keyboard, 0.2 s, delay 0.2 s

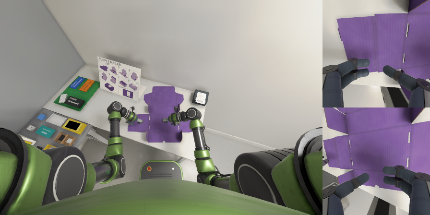R 58 792 329, -28 95 15, 96 28 4, 27, tips 0 -23 129, 12 21 131, -12 21 131. L -198 854 348, 14 99 -2, 98 -14 -16, 26, tips 0 22 129, 12 -21 131, -12 -21 131. Base. Head 0 60. Camera 906, 0 87 50, 100 0 0

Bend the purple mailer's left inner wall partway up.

R> a4 f42 w3 k3 x1 L> a13 f7 s1 e1
